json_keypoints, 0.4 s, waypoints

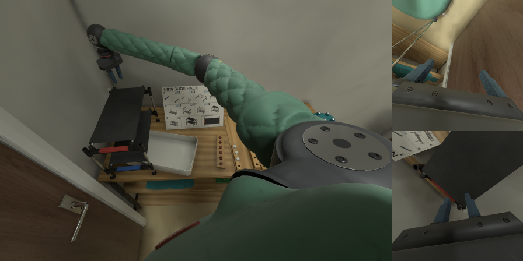R 965 -175 1201, 1 0 -100, -46 89 -1, 34. L 155 299 697, 49 -6 -87, 21 98 5, 110. Base. Head -38 50. Camera 119 -47 1654, 50 -40 -77, -62 -79 0
{"right": {"points": [964.0, -174.2, 1321.0, 977.6, -198.6, 1201.2, 952.5, -150.8, 1200.8]}, "left": {"points": [96.3, 306.0, 801.4, 168.4, 362.1, 700.1, 141.3, 235.1, 693.8]}, "base": [0.0, 0.0, 0.000], "head": [-0.667, 0.870]}

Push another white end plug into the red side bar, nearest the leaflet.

{"right": {"points": [840.8, -244.1, 1277.8, 853.2, -268.1, 1157.8, 828.5, -220.1, 1157.8]}, "left": {"points": [96.4, 306.3, 801.1, 168.5, 362.4, 699.7, 141.3, 235.4, 693.5]}, "base": [-0.1, -0.1, 0.000], "head": [-0.664, 0.869]}
